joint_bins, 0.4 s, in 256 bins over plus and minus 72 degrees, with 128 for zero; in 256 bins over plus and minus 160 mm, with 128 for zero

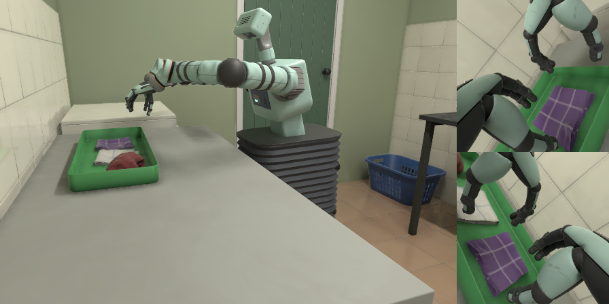R joints 94 50 -60 95 76 -73 67, 657 -51 144, 20 9 -98, 89 41 22, 53, tips 13 7 105, 18 73 105, 3 73 106. L joints 105 52 -76 95 77 -63 70, 657 39 143, 20 -9 -98, -88 41 -22, 54, tips 13 -7 104, 18 -73 105, 3 -73 105. Torso joints 137. Base. Camera 756 1362 346, -31 -91 -28, -94 33 0

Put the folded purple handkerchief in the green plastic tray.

128 145 132 157 135 118 145 189 128 128 128 128 128 128 128 128 128 131 145 131 158 130 117 145 188 128 128 128 128 128 128 128 128 128 128 128 128 128
